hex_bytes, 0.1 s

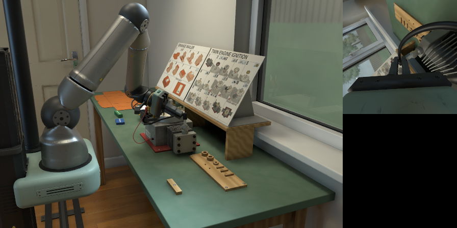R 29 361 1192, 85 38 -38, -18 87 46, 9. Base. Camera 539, 0 29 96, 100 0 0

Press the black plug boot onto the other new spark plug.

800800800800800800FF2800800800
